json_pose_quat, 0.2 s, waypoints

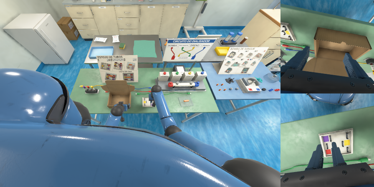R 473 14 906, 0 0 -100, -33 94 0, 26. L 335 253 961, 50 16 -85, -31 95 0, 94. Base. Camera 95 18 1734, 45 15 -88, 31 -95 0
{"right": {"position": [0.473, 0.014, 0.906], "rotation": [0.000, 0.167, -0.986, 0.000], "gripper": 0.026}, "left": {"position": [0.335, 0.253, 0.961], "rotation": [0.270, -0.153, 0.950, 0.043], "gripper": 0.094}, "base": [0.000, 0.000, 0.000]}

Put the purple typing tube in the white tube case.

{"right": {"position": [0.471, 0.015, 0.907], "rotation": [-0.002, 0.164, -0.987, 0.001]}, "left": {"position": [0.333, 0.255, 0.961], "rotation": [0.271, -0.153, 0.949, 0.042]}, "base": [0.008, -0.005, 0.005]}
